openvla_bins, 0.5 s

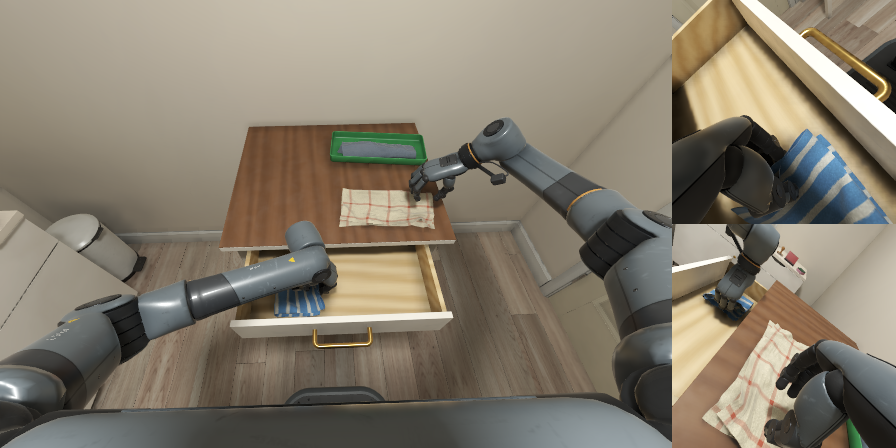R 256 -79 759, -4 57 82, -99 -11 3, 36, tips 17 20 123, 26 73 124, 6 73 124, -15 73 121. L -67 180 762, -47 53 71, -88 -25 -40, 8, tips 17 -35 123, 25 -60 124, 6 -59 124, -14 -59 121. Base. Head -2 54. Camera 1440, 0 -59 -81

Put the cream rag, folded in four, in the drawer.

128 128 128 128 128 128 95 128 128 128 128 128 128 128 128 128 128 128 128 137 128 128 129 165 102 72 128 134 128 129 123 128 128 123 128 127 122 128 128 128 128 128 128
